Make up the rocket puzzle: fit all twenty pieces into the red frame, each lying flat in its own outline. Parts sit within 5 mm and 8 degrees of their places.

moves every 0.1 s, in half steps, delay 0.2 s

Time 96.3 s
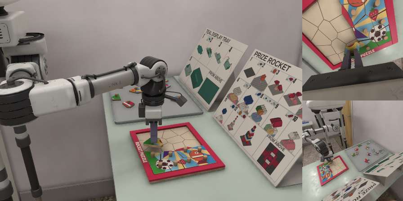C524 R500619441499600500500500400011e424563393

R500520500
R500516498
R498510496
hold
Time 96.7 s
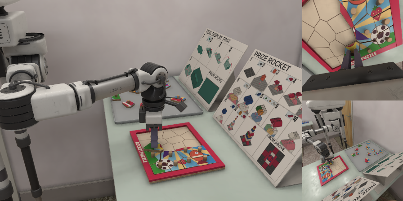C524 R500623441499600500500500400011e424565393

hold
hold
R500502500500500500513
hold
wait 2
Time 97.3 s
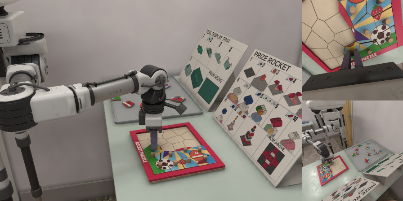C524 R500624440499600500500500400011e423566393

hold
hold
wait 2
R500480500
R500462502
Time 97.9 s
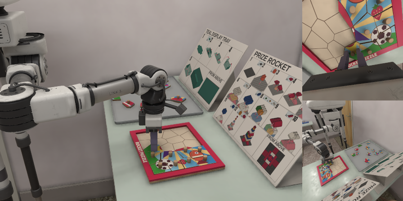C524 R500624440499600500500500400024e423566393

R504454514500496500500
R508462532500494500500e524472510
R515472556500490500500
R521480578500486500500
